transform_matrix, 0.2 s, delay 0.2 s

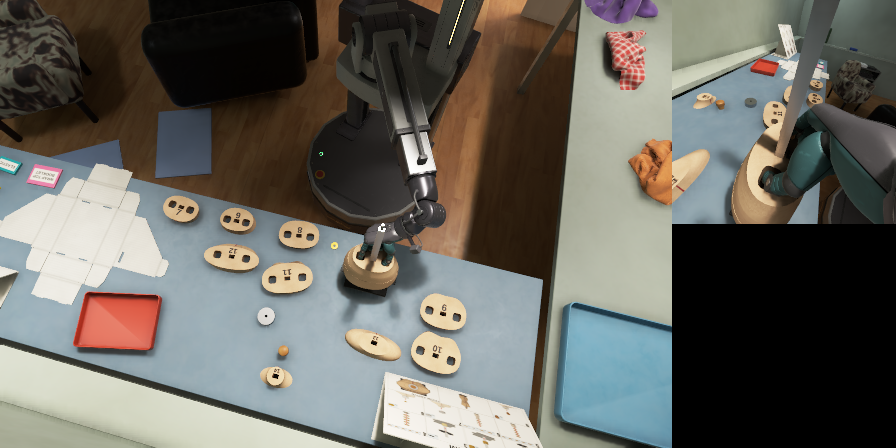R 616 299 927, 44 11 -89, 28 -96 2, 31, tips 18 12 122, 17 83 123, 7 33 74, -8 29 67, -17 30 58. Base. Camera 971 386 2178, -29 -18 -94, -51 86 0
matrix: 0.854 0.284 0.435 0.616 0.261 -0.959 0.113 0.299 0.449 0.017 -0.893 0.927; gripper: 0.031; thumb: 0.018 0.012 0.122; index: 0.017 0.083 0.123; middle: 0.007 0.033 0.074; ring: -0.008 0.029 0.067; little: -0.017 0.030 0.058
base: 0.000 0.000 0.000

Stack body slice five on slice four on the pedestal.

matrix: 0.854 0.284 0.435 0.612 0.262 -0.959 0.113 0.298 0.449 0.018 -0.893 0.934; gripper: 0.032; thumb: 0.014 0.014 0.122; index: 0.016 0.083 0.123; middle: 0.006 0.036 0.087; ring: -0.008 0.031 0.078; little: -0.018 0.033 0.070
